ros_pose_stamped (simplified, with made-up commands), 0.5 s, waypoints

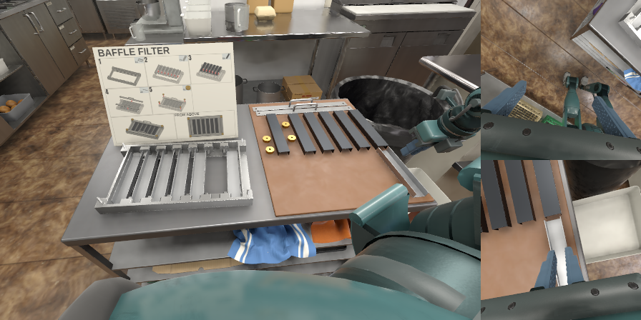R 237 -666 81, 32 -14 -94, -41 -91 0, 15. L 336 277 239, 0 1 -100, 0 -100 -1, 110. Base. Head -30 46. Camera 99 -40 493, 60 -35 -72, -50 -87 0
right_pose: {position: {x: 0.2368, y: -0.6659, z: 0.0809}, orientation: {x: 0.963, y: -0.204, z: 0.172, w: 0.035}}
right_gripper: {position: 0.0154}
left_pose: {position: {x: 0.3364, y: 0.2773, z: 0.2387}, orientation: {x: -1.000, y: 0.000, z: 0.000, w: 0.003}}
left_gripper: {position: 0.1100}
base: {forward: 0.0000, left: 0.0000, turn_left: 0.000}
head: {pan: -0.525, tilt: 0.804}

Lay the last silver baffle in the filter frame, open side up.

right_pose: {position: {x: 0.2322, y: -0.6757, z: 0.0815}, orientation: {x: 0.963, y: -0.203, z: 0.171, w: 0.037}}
left_pose: {position: {x: 0.3366, y: 0.2774, z: 0.2389}, orientation: {x: -1.000, y: 0.000, z: 0.000, w: 0.003}}
base: {forward: 0.0000, left: 0.0002, turn_left: 0.000}
